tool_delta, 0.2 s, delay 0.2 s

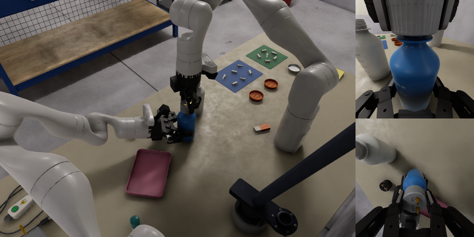R 31 632 646, 0 100 0, 41 0 -91, 44. L 27 741 645, 93 26 27, 28 0 -96, 63. Camera 796, 0 74 68, 100 0 0

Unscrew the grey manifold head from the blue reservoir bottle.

R499501500500500472516 L499500501500500500490
